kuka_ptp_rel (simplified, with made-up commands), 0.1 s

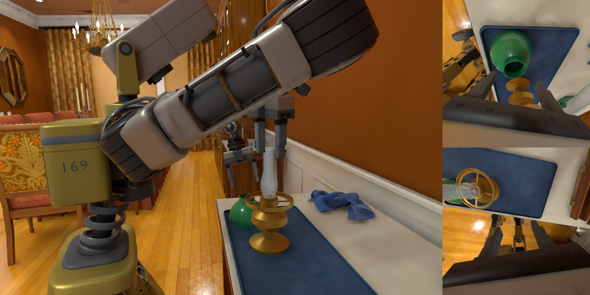R joints 125 40 -97 117 -60 92 -112, 336 -121 1097, 1 0 -100, 15 -99 0, 60. L joints 101 64 -113 109 -74 59 -78, 425 227 911, 6 -37 -93, 89 -39 22, 84. Torso joints 398. Base. Camera 38 -652 1217, 32 93 -18, 94 -33 -4

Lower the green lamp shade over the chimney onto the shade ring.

R: PTP_REL {A1 0.01, A2 0.05, A3 0.01, A4 0.02, A5 0.01, A6 0.03, A7 -0.02}
L: PTP_REL {A1 -0.73, A2 0.69, A3 0.19, A4 -0.12, A5 1.05, A6 -1.30, A7 1.83}
